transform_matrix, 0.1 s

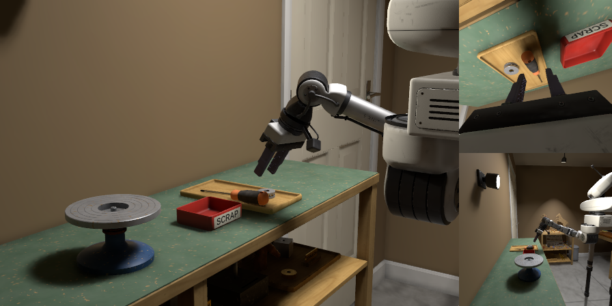R 672 -203 99, 50 3 -86, 6 100 7, 41. Base. Camera -30 855 405, 60 -78 -21, -79 -61 -1
matrix: -0.861 0.065 0.505 0.672 0.093 0.995 0.032 -0.203 -0.500 0.074 -0.863 0.099; gripper: 0.041
base: 0.000 0.000 0.000

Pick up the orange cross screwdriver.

matrix: -0.848 -0.055 0.527 0.678 -0.049 0.998 0.025 -0.210 -0.528 -0.005 -0.850 0.088
